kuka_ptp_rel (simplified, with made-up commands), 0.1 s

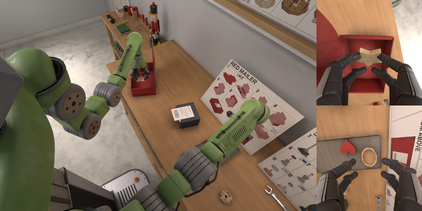R joints -11 40 38 18 40 -119 54, 657 -83 101, 0 0 -100, 100 -5 0, 60, tips 19 -38 146, 18 38 147, -18 37 147, -18 -38 147. L joints 40 2 68 42 59 -146 -4, 443 504 122, 0 0 -100, -92 39 0, 35, tips 18 25 146, 18 -26 146, -18 -13 142, -18 13 142. Torso joints 720. Base. Camera 218 -209 870, 24 51 -82, 88 -47 -4

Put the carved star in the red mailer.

R: GRIP(60.2)
L: PTP_REL {A1 -0.17, A2 0.13, A3 -2.24, A4 1.16, A5 -1.58, A6 2.02, A7 -1.40}
L: GRIP(20.4)
